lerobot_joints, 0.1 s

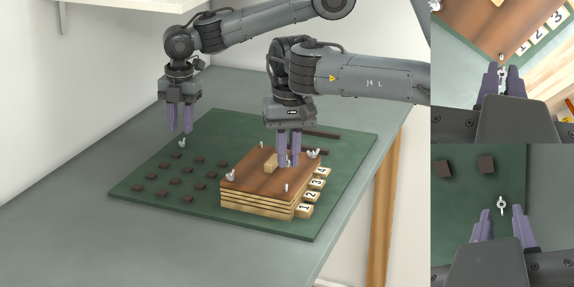R joints 28 -8 -20 48 -11 -77 -64, 542 -54 64, 0 0 -100, 99 10 0, 28. L joints -36 8 -12 128 -32 -91 -14, 195 163 138, 0 0 -100, -86 -50 0, 14. Torso joints 741. Base. Camera -207 1351 737, 39 -83 -41, -91 -42 -1
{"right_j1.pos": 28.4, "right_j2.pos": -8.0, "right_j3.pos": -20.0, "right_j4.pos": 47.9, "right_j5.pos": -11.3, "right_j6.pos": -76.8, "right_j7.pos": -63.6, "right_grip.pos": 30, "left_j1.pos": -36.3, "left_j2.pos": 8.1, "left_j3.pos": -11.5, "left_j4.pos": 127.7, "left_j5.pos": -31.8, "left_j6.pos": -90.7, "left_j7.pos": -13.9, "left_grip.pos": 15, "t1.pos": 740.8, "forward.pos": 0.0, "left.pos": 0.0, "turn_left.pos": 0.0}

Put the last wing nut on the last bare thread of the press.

{"right_j1.pos": 28.8, "right_j2.pos": -8.2, "right_j3.pos": -20.1, "right_j4.pos": 46.4, "right_j5.pos": -10.8, "right_j6.pos": -75.8, "right_j7.pos": -63.2, "right_grip.pos": 30, "left_j1.pos": -36.2, "left_j2.pos": 8.1, "left_j3.pos": -11.5, "left_j4.pos": 127.6, "left_j5.pos": -31.8, "left_j6.pos": -90.8, "left_j7.pos": -13.9, "left_grip.pos": 9, "t1.pos": 740.7, "forward.pos": -0.1, "left.pos": -0.1, "turn_left.pos": 0.0}
